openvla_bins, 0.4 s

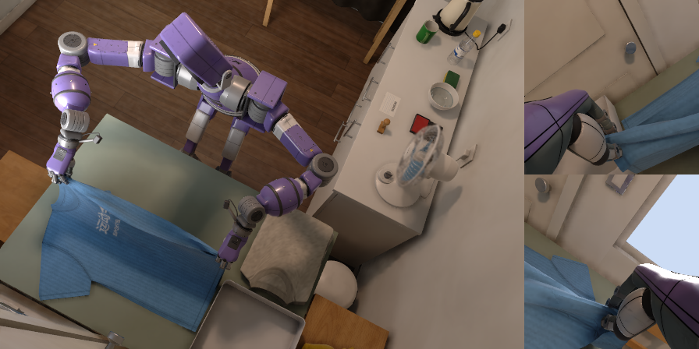R -670 14 1453, -24 53 81, -38 72 -58, 0, tips 18 41 123, 22 55 126, 5 55 125, -12 48 122. L -133 283 1436, -24 53 81, 38 -72 58, 5, tips 15 -36 125, 22 -56 126, 4 -57 126, -13 -56 121. Base. Camera 2426, 16 -39 -91

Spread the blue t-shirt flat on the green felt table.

120 139 91 122 125 128 0 128 128 128 128 128 128 128 128 128 128 128 128 121 139 91 122 125 129 0 128 124 127 128 132 128 128 131 128 128 133 129 128 128 128
